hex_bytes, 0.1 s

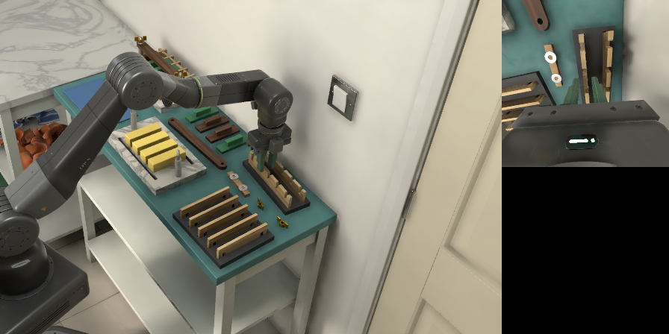R 127 1168 1325, 0 100 0, 86 0 51, 24. Base. Camera 1234, 5 66 75, 100 -7 0

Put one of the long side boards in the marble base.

800802824800800800C88800800800
